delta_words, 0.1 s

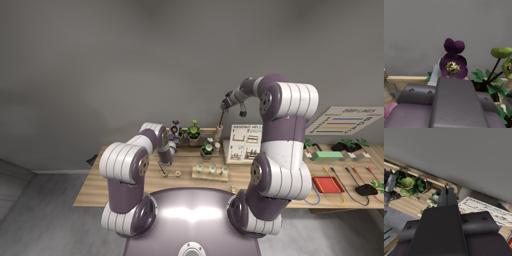R 188 513 554, -23 88 40, 87 0 50, 5. L -108 654 522, 15 -7 99, 99 3 -15, 26. Base. Head 0 52. Camera 1805, 0 79 62, 100 0 0

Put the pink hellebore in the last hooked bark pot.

R right 0 close 5 L left 1 down 1 near 7 B500500500
